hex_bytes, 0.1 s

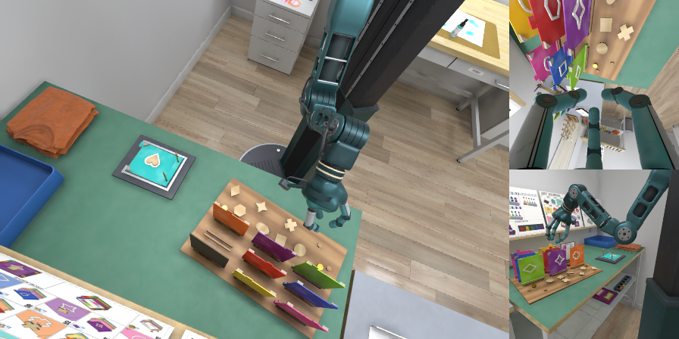R 270 612 168, 29 89 -36, 76 1 65, 28, tips 0 -22 153, 19 11 153, -19 11 152. Base. Camera 863, 14 89 44, 99 -15 0

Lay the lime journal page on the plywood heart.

79E7E585A7CA80079BCF8800800800800800800800800800800800800
